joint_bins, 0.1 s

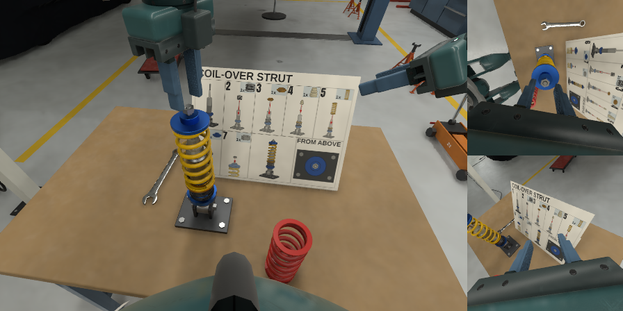R joints 47 62 -17 119 -95 77 4, 480 -247 331, 60 49 -63, 64 -77 0, 50. L joints 119 26 -93 94 -63 97 131, 422 73 341, -1 0 -100, 87 -48 -1, 36. Torso joints 310. Base. Head 0 45. Camera 111 0 521, 71 0 -71, 0 -100 0

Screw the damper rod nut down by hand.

128 128 128 128 128 128 128 116 126 129 127 130 126 126 129 84 128 128 128 128 128 128
